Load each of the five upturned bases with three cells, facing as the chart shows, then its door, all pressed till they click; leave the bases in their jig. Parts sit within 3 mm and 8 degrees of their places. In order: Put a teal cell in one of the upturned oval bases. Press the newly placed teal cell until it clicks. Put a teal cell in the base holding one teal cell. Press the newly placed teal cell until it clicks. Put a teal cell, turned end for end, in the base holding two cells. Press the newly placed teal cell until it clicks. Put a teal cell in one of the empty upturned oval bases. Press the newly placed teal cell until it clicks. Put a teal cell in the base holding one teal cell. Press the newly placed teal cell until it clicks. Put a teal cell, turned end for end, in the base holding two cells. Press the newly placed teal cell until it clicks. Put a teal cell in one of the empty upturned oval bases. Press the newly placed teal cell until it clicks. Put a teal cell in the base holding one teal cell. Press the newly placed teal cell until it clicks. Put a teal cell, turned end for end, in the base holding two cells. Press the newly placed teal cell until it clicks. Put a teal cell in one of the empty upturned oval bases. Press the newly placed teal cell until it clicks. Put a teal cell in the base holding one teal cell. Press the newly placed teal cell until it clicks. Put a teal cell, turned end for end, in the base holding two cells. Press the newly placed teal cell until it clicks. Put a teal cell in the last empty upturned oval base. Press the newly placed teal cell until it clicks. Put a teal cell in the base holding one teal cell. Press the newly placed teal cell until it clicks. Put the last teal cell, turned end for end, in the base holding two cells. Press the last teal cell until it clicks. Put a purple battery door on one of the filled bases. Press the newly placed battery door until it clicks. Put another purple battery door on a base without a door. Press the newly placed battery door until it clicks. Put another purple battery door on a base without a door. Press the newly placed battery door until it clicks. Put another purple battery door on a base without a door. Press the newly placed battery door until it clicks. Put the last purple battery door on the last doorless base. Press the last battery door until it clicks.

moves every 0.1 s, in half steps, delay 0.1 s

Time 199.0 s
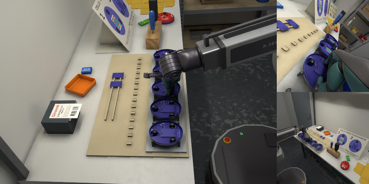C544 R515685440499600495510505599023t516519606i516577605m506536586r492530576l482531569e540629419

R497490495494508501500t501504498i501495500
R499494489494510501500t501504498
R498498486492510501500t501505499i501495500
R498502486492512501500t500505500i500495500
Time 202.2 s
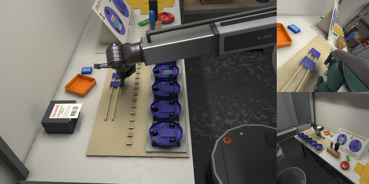C544 R463684458500600499510501599021t516520605i516576605m506536587r492531578l482532570e490629432

R466522514504496501500
R485514506
hold
hold
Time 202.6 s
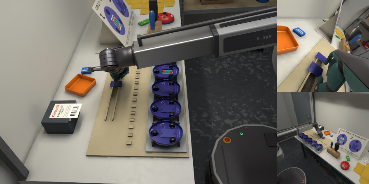C544 R460686459500600500508500600021t516520605i516576605m506536587r492531578l482532570e486632433

R499500502
hold
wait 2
R488508503500498500500
R475516506
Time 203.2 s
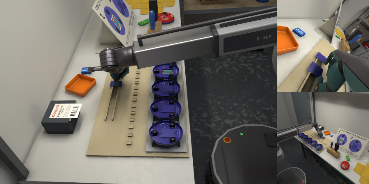C544 R459687460500600500508500600021t516520605i516576605m506536587r492531578l482532570e485633433

R478518506500498500500
R489520504
R495520503
R499520502
